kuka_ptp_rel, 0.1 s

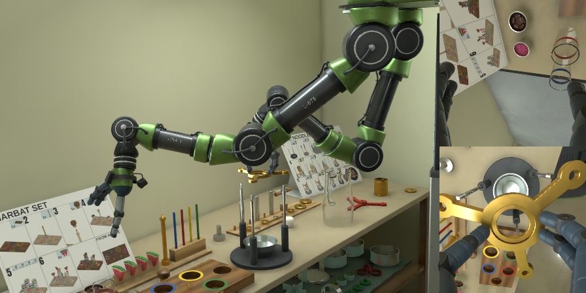R joints -37 13 119 -22 -97 -153, 474 18 311, 0 0 -100, -100 -1 0, 57, tips 0 -36 145, 12 39 147, -12 38 147. L joints 20 45 58 -27 -102 -46, 727 503 277, 47 14 -87, -80 49 -35, 126, tips 0 75 145, 12 -74 147, -12 -74 147. Torso joints 752. Base. Camera -223 1636 744, 45 -87 -20, -89 -45 -5

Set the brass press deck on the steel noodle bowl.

R: PTP_REL {A1 0.09, A2 -0.09, A3 0.14, A4 0.08, A5 0.00, A6 -0.05}
R: GRIP(42.6)
L: PTP_REL {A1 -0.07, A2 -0.10, A3 0.26, A4 -0.06, A5 -0.15, A6 -0.01}
